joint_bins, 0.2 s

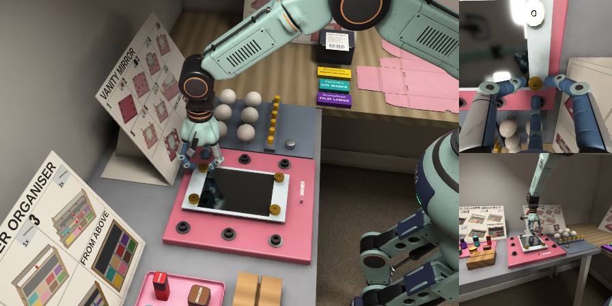R joints -5 50 71 -2 51 37, 600 54 68, 0 -1 -100, 86 -51 0, 37, tips 0 -26 147, 23 13 147, -23 14 147. Torso joints 277. Base. Camera 407 822 841, 12 -72 -68, -99 -17 1

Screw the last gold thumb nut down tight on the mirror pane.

128 129 130 129 123 127 53 128 129 128 129 128 129 128 128 129 128 128 128 128
